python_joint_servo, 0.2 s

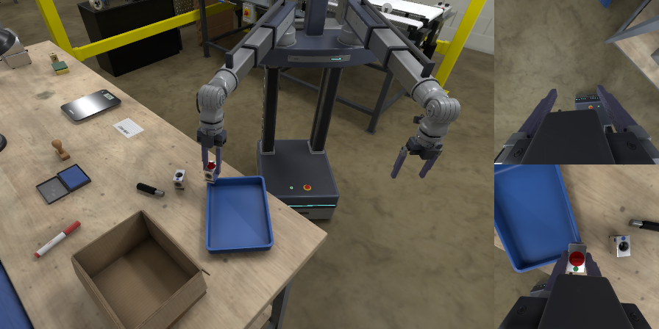R joints 22 162 156 1 -79 -2, 762 -452 989, 19 -6 -98, -33 -94 0, 32. L joints 0 156 188 0 -90 0, 794 170 985, 0 0 -100, 0 -100 0, 80. Torso joints 734. Camera 1444 -355 1663, -72 2 -69, 2 100 0
right.servo_j([0.380, 0.162, 0.156, 0.010, -1.372, -0.043])
right.gripper.move(0.032)
left.servo_j([0.000, 0.156, 0.188, -0.001, -1.571, 0.000])
left.gripper.move(0.080)
torso.move(0.734)

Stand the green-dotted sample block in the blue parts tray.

right.servo_j([0.316, 0.174, 0.169, 0.000, -1.372, 0.021])
right.gripper.move(0.000)
